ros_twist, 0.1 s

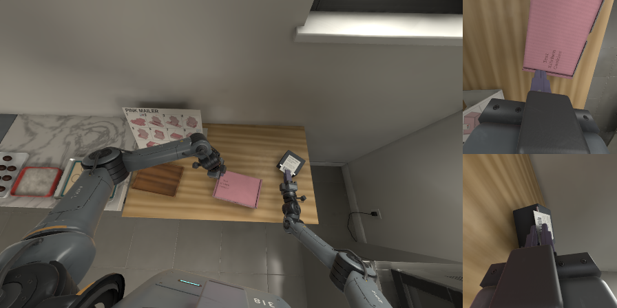R 508 -250 79, 96 10 -26, 28 -13 95, 10. L 406 108 163, 0 -17 -99, -100 4 0, 0. Base. Head 12 69. Camera 215 12 974, 36 8 -93, 21 -98 0

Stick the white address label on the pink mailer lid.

right_twist: {linear: {x: 0.002, y: 0.003, z: 0.005}, angular: {x: 0.00, y: 0.00, z: 0.00}}
right_gripper: {position: 0.007}
left_twist: {linear: {x: 0.000, y: 0.000, z: 0.000}, angular: {x: 0.00, y: 0.00, z: 0.00}}
left_gripper: {position: 0.005}
cmd_vel: {linear: {x: 0.000, y: 0.000}, angular: {z: 0.00}}
head: {pan: 0.00, tilt: 0.00}
